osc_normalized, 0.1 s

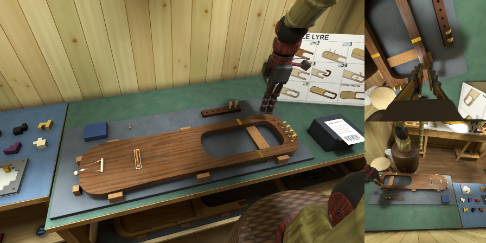R 522 -131 119, -1 0 -100, 97 -24 -1, 13. Camera -37 298 622, 72 -14 -68, -19 -98 0

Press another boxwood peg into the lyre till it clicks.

[0.093, 0.079, 0.002, 0.000, -0.002, -0.118, 0.80]
